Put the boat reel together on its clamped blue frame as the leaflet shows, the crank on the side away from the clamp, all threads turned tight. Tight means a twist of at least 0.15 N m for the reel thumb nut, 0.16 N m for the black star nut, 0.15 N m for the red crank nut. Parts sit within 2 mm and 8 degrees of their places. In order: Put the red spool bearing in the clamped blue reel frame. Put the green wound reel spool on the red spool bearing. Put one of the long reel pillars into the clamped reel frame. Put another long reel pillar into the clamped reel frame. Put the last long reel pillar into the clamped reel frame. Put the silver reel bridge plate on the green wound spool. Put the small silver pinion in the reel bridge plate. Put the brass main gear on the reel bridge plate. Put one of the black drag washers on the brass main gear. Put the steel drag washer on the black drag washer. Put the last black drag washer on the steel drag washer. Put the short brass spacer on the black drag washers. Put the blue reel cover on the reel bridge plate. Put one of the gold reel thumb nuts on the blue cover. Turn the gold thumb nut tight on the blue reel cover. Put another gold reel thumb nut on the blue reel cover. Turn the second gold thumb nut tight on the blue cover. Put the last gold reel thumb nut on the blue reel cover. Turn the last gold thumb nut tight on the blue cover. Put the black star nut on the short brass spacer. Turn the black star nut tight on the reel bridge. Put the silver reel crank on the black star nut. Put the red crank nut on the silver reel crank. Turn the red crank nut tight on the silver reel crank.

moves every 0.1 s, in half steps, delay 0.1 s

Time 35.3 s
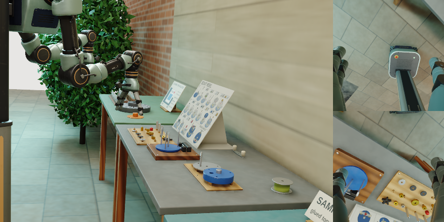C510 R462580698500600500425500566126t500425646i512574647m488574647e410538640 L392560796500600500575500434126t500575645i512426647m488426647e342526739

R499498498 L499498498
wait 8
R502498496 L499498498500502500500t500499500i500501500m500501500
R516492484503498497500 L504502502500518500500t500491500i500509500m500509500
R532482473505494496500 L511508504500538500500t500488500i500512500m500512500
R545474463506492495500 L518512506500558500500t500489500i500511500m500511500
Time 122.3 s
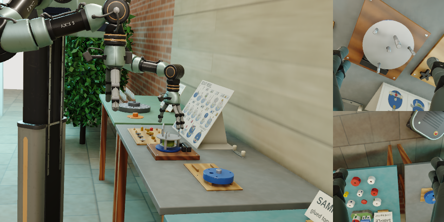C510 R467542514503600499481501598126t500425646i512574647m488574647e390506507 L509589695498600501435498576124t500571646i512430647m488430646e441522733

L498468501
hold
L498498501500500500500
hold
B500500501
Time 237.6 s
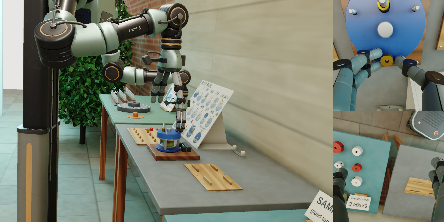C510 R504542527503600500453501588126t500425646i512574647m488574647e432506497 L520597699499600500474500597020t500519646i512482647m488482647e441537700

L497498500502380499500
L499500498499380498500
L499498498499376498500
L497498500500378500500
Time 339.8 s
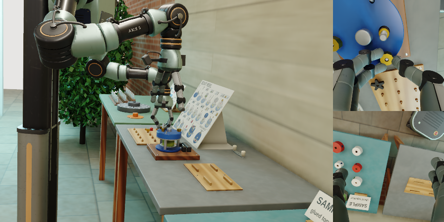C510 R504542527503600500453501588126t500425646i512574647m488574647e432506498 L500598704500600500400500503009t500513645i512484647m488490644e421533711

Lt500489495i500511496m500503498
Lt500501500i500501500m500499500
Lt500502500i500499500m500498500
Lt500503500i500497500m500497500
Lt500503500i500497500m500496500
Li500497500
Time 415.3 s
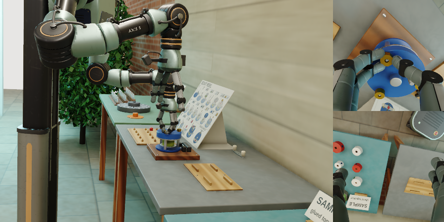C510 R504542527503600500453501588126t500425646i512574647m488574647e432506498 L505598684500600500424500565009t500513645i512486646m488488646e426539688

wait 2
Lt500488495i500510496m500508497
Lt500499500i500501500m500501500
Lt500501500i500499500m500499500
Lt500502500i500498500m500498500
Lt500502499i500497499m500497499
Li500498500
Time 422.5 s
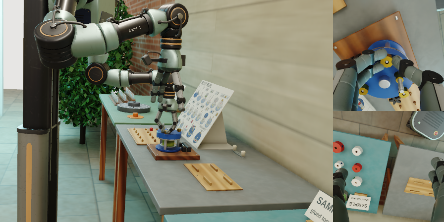C510 R504542527503600500453501588126t500425646i512574647m488574647e432506498 L505598683500600500403500524008t500513645i512490646m488487646e425539686

hold
L497498500499502498500t500482492i500512495m500515494
Lt500493497i500505498m500506498
Lt500501500i500499500m500499500
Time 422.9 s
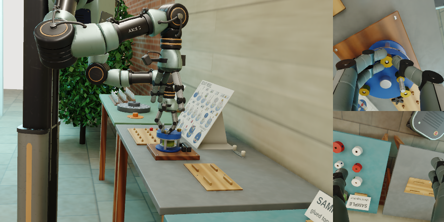C510 R504542527503600500453501588126t500425646i512574647m488574647e432506497 L505598684500600500404500527008t500513645i512490646m488487646e425539687

Lt500502500i500498500m500498500
Lt500503500i500497500m500497500
Lt500504500i500497500m500496500
Lt500505500i500494500m500496500
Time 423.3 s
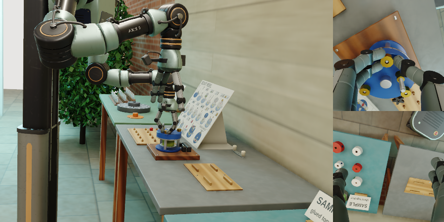C510 R504542527503600500453501588126t500425646i512574647m488574647e432506497 L505598683500600500404500527014t500516645i512487646m488484647e425539687

Lt500503500
hold
hold
L498498501500494500500m500500499
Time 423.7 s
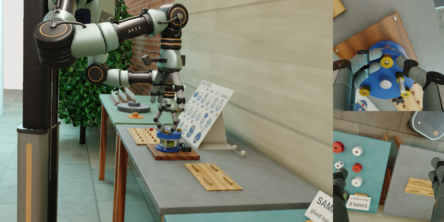C510 R504542527503600500453501588126t500425646i512574647m488574647e432506497 L505598683500600500404500527022t500520645i512482646m488480647e425539687

L500498503500456500500
L501498502500412500500
L501500502500386500500
L500500500500384500500t500497500i500502500m500502500
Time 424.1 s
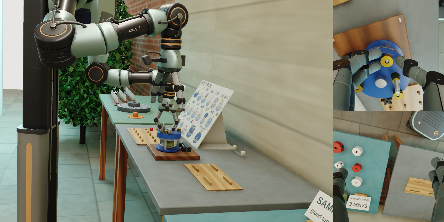C510 R504542527503600500453501588126t500425646i512574647m488574647e432506498 L505598683500600500400500498022t500520645i512481646m488480646e425539687

L498500501500424500500t500496500i500504500m500503500
L498498501500466500500t500496500
Lt500496500i500504500m500503500
Lt500496500i500504500m500503500
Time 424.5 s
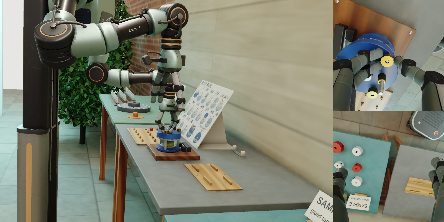C510 R504542527503600500453501588126t500425646i512574647m488574647e432506498 L505598683500600500416500445017t500517645i512484646m488483646e426539687

Lt500501500i500504500m500503500
Lt500501500i500501500m500504500
Lt500496498i500502499m500501499
Lt500486495i500508497m500508497
Lt500482492i500512495m500511495
L498498501500502500500t500484493
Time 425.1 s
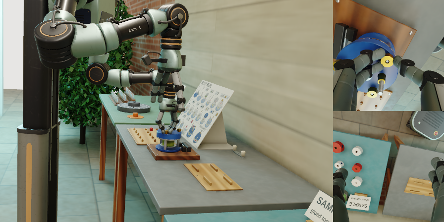C510 R504542527503600500453501588126t500425646i512574647m488574647e432506498 L505598683500600500417500445011t500514645i512487646m488485646e426539687

L498498501500514500500t500484493i500512495m500512496
L500498500500530500500
L498498501500538500500t500484493
L498498501500540500500t500483492i500512495m500514494
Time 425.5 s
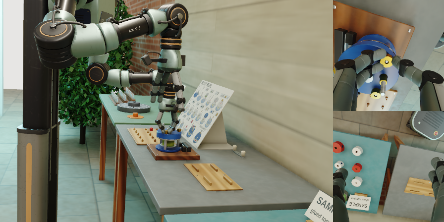C510 R504542527503600500453501588126t500425646i512574647m488574647e432506497 L505598683500600500410500457009t500513645i512489645m488486646e426539686

L498498501499540498500t500481491i500513495m500515494
L498498501499540498500t500479490i500514494m500517493
L498498501500540500500
L498498501500540500500
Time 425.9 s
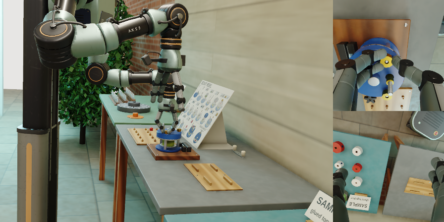C510 R504542527503600500453501588126t500425646i512574647m488574647e432506498 L505598683500600500401500484008t500513645i512489645m488486646e425539687

L498498501500542500500
L498498501500540500500
L498498501500528500500
hold
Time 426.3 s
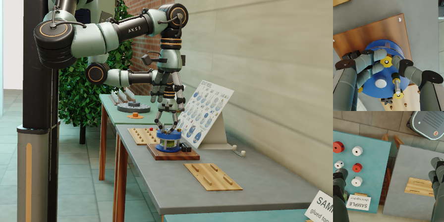C510 R504542527503600500453501588126t500425646i512574647m488574647e432506498 L505598683500600500401500511008t500513645i512489645m488486646e425539687

hold
Lt500483492i500511496m500513495
Lt500493497i500504498m500505498
Lt500501500i500499500m500499500
Lt500502500i500498500m500498500
Lt500503500i500497500m500497500
Lt500503500i500497500m500497500
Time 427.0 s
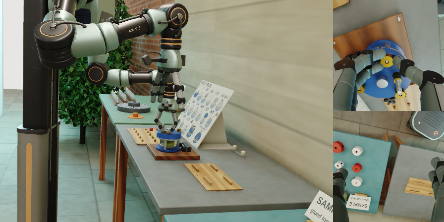C510 R504542527503600500453501588126t500425646i512574647m488574647e432506498 L505598683500600500401500513013t500516645i512487646m488484646e425539687

Li500497500
Lm500498500
L498500501500496500500t500502500i500497500m500499500
L498500501500464500500
